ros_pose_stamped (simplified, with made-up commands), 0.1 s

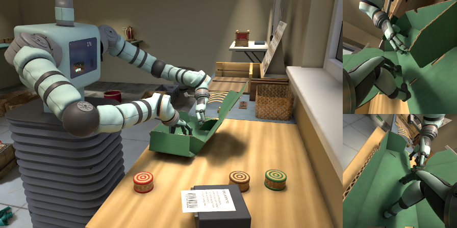R 471 -15 812, 2 2 -100, 49 87 2, 81, tips 12 -9 104, 17 84 106, 3 88 104. L 541 120 829, 22 -11 -97, -6 99 -13, 22, tips 14 -15 90, 14 -64 91, 5 -37 62. Base. Camera 702 -930 1279, -25 90 -35, 96 26 -2
right_pose: {position: {x: 0.4713, y: -0.0153, z: 0.8125}, orientation: {x: 0.254, y: 0.967, z: 0.011, w: 0.005}}
right_gripper: {position: 0.0806}
right_thumb: {thumb_x: 0.0121, thumb_y: -0.0088, thumb_z: 0.1037}
right_index: {index_x: 0.0173, index_y: 0.0837, index_z: 0.1057}
right_middle: {middle_x: 0.0031, middle_y: 0.0877, middle_z: 0.1042}
left_pose: {position: {x: 0.5406, y: 0.1195, z: 0.8288}, orientation: {x: -0.036, y: 0.991, z: -0.062, w: 0.110}}
left_gripper: {position: 0.0223}
left_thumb: {thumb_x: 0.0137, thumb_y: -0.0153, thumb_z: 0.0903}
left_index: {index_x: 0.0135, index_y: -0.0638, index_z: 0.0915}
left_middle: {middle_x: 0.0052, middle_y: -0.0365, middle_z: 0.0623}
base: {forward: 0.0000, left: 0.0000, turn_left: 0.000}

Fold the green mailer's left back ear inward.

right_pose: {position: {x: 0.4707, y: -0.0171, z: 0.8023}, orientation: {x: 0.254, y: 0.967, z: 0.007, w: 0.002}}
right_gripper: {position: 0.0779}
right_thumb: {thumb_x: 0.0129, thumb_y: -0.0055, thumb_z: 0.1047}
right_index: {index_x: 0.0172, index_y: 0.0846, index_z: 0.1055}
right_middle: {middle_x: 0.0039, middle_y: 0.0856, middle_z: 0.1054}
left_pose: {position: {x: 0.5279, y: 0.1501, z: 0.8392}, orientation: {x: -0.098, y: 0.989, z: -0.083, w: 0.076}}
left_gripper: {position: 0.0222}
left_thumb: {thumb_x: 0.0140, thumb_y: -0.0152, thumb_z: 0.0905}
left_index: {index_x: 0.0136, index_y: -0.0631, index_z: 0.0917}
left_middle: {middle_x: 0.0052, middle_y: -0.0364, middle_z: 0.0624}
base: {forward: 0.0001, left: 0.0000, turn_left: 0.000}
